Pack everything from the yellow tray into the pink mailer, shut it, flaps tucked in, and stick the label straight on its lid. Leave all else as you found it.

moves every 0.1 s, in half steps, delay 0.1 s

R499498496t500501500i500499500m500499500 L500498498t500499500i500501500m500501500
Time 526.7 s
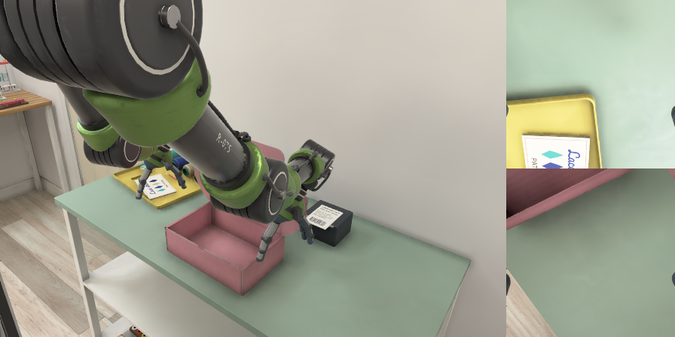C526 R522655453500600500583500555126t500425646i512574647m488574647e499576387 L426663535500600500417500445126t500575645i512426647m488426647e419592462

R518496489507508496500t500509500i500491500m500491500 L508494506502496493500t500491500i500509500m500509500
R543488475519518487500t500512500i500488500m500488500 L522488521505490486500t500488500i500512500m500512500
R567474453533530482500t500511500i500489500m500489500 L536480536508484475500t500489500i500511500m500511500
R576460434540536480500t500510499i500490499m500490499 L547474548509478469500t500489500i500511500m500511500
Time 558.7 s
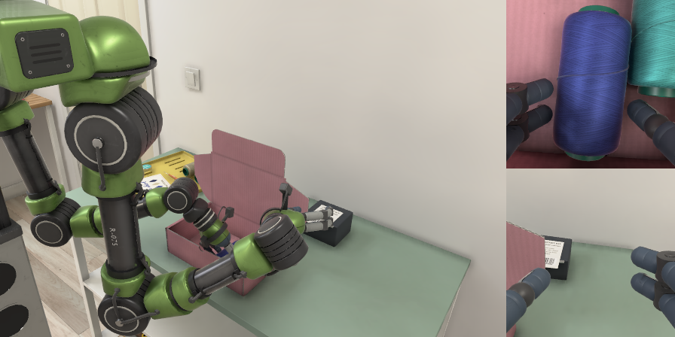C526 R535625445563524574578476442064t500459645i512540647m488540647e440651401 L483678469522593528579500439059t500539645i512462646m488462646e374650467

L482452500m500498500
L464434527500500497500
L446426564501500493500
L431428597502500491500
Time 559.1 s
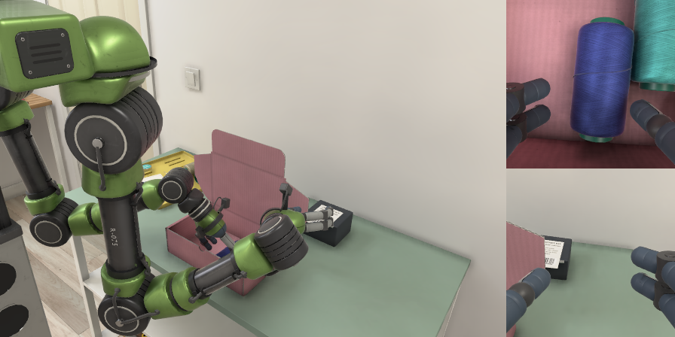C526 R535625445563524574578476442064t500459645i512540647m488540647e440651401 L478668473524593528579499438063t500541645i512460646m488460646e371651468

L426432613502502491500
L422442620502502491500t500501500
L421456624502502491500
L420476629502502491500
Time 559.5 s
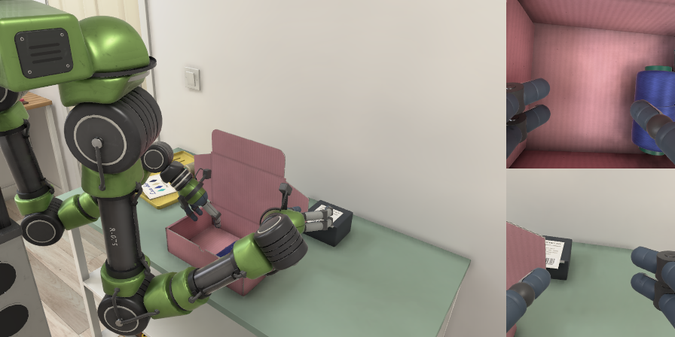C526 R534625445563524574578476442064t500459645i512540647m488540647e440651401 L465658493530591528578494437064t500541645i512460646m488460646e363651469

L419494630502502491500
L417506632502502491500
L417510632503504490500
L423514634503504490500
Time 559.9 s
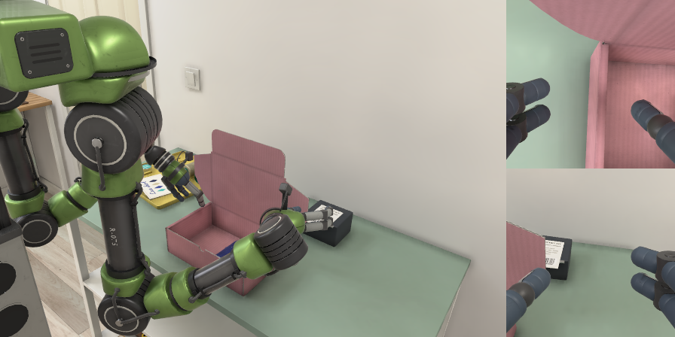C526 R534625445563524574578476442064t500459645i512540647m488540647e440651401 L451658517536589528576490436064t500541645i512460646m488460646e357651467

L431514638501504490500
L448514645498502490500
L467514650496502489500
L480514654493502489500
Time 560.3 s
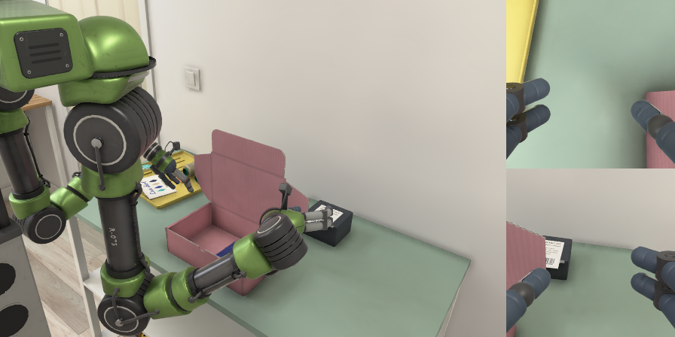C526 R534625445563524574578476442064t500459645i512540647m488540647e440651401 L442660542542587526573484434064t500541645i512460646m488460646e362651474

L487514654493502489500
L490512654492502488500
L490512654492502488500
L490512654492502488500
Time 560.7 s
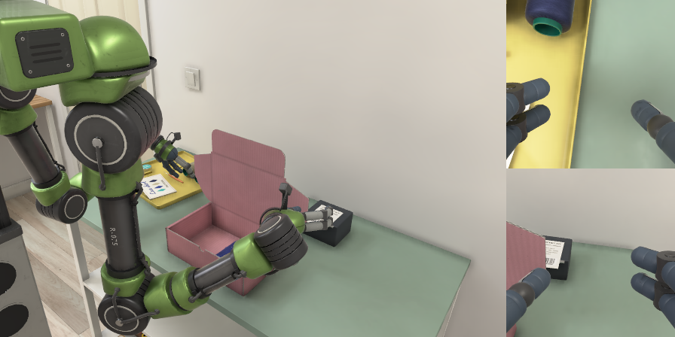C526 R534625445563524574578476442064t500459645i512540647m488540647e440651401 L440663569549585521571475434064t500541645i512460646m488460646e369647494

L492512653493502489500
L492512653492502491500
L493512648492502491500
L492510630492502491500
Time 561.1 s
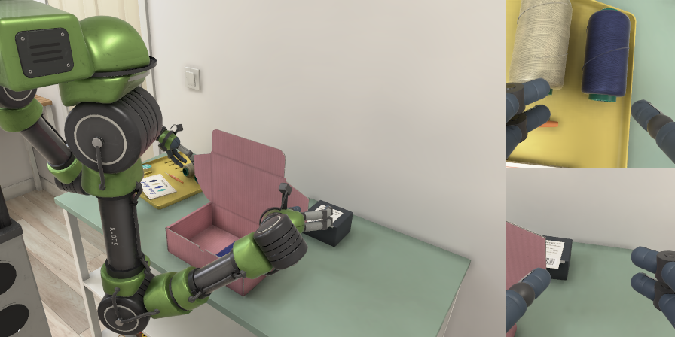C526 R534625445563524574578476442064t500459645i512540647m488540647e440651401 L439666596555582515568467434064t500541645i512460646m488460646e372636517

L495508605495502490500
L496504567
hold
hold
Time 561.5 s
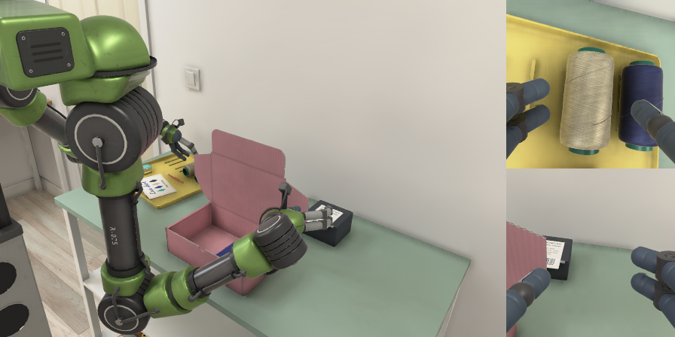C526 R534625445563524574578476442064t500459645i512540647m488540647e440651401 L438667611559580512565462434064t500541645i512460646m488460646e374625532

hold
hold
hold
hold
hold
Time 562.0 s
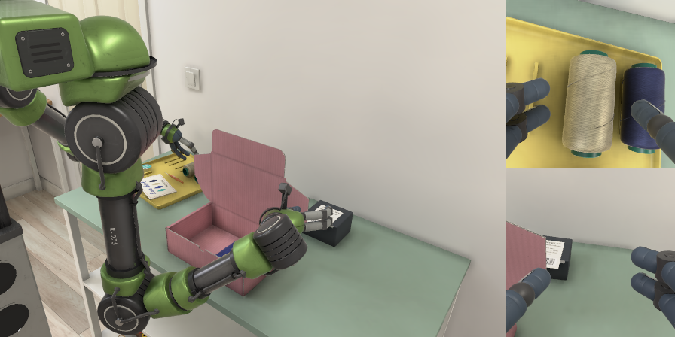C526 R534625445563524574578476442064t500459645i512540647m488540647e440651401 L438667611558580512566462434064t500541645i512460646m488460646e374625532

L501498496
hold
hold
hold
L511512499
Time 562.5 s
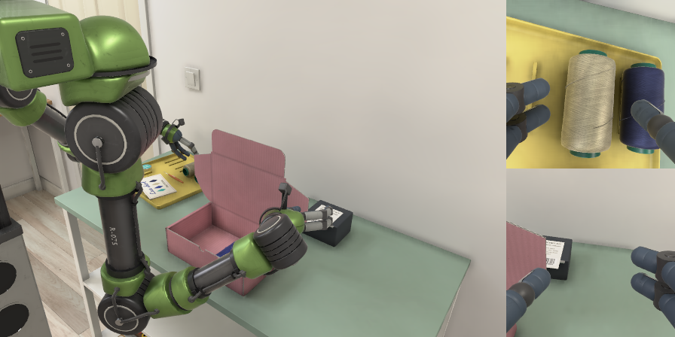C526 R534625445563524574578476442064t500459645i512540647m488540647e440651401 L439667611558580513566463434064t500541645i512460646m488460646e374625531

L523528501
L533540502
L534542503
L533542504
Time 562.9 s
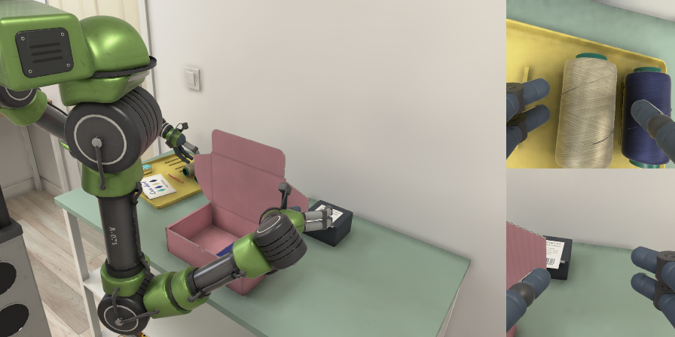C526 R534625445563524574578476442064t500459645i512540647m488540647e440651401 L444673611558580512565462434064t500541645i512460646m488460646e376623533

L529538503
L517524501
L508510499
hold
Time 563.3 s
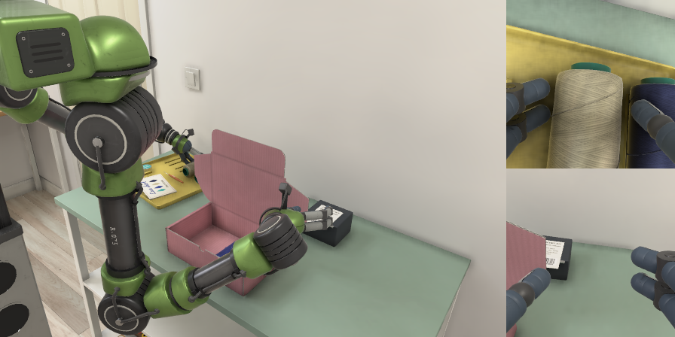C526 R534625445563524574578476442064t500459645i512540647m488540647e440651401 L447678612558580512565462434064t500541645i512460646m488461646e379619536

Lt500496500i500504500m500504500
L500502497t500495500i500505500m500505500
hold
Lt500495500i500505500m500505500
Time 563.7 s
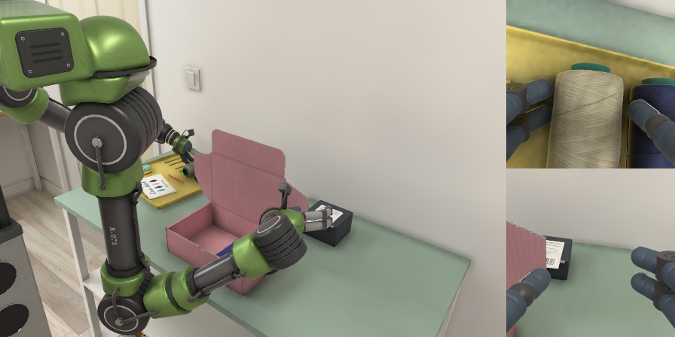C526 R534625445563524574578476442064t500459645i512540647m488540647e440651401 L448678612558580513566463434056t500537645i512464646m488464646e379619536

Lt500495501i500505501m500505501
Li500505500m500499500
Lt500499500i500501500m500501500
Lt500495499i500504499m500504499
Lt500490498i500508499m500509499
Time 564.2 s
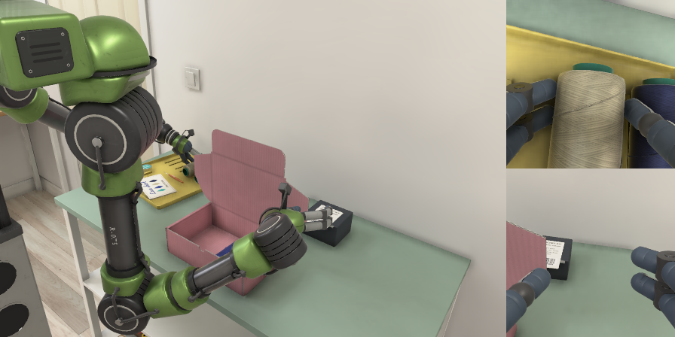C526 R534625445563524574578476442064t500459645i512540647m488540647e440651401 L448679612558580513566463434049t500533645i512466647m488466646e379619536

Lt500488497i500510498m500511498
Lt500487497i500512498m500512498
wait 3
L491472495
L483448486
L477432462503498503500
